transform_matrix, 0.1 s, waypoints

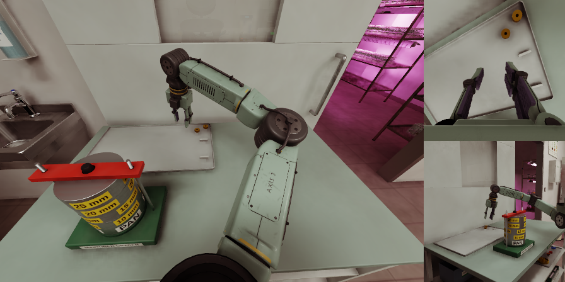R 811 97 137, 25 7 -97, -39 -91 -16, 44. Base. Head -3 40. Camera 241 -4 488, 77 -4 -64, -5 -100 0
matrix: 0.888 -0.388 0.247 0.811 -0.415 -0.908 0.066 0.097 0.199 -0.161 -0.967 0.137; gripper: 0.044
base: 0.000 0.000 0.000
head: -0.050 0.698

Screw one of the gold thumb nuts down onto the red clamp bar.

matrix: 0.734 -0.671 0.101 0.870 -0.676 -0.737 0.016 0.065 0.063 -0.080 -0.995 0.107
head: -0.052 0.698
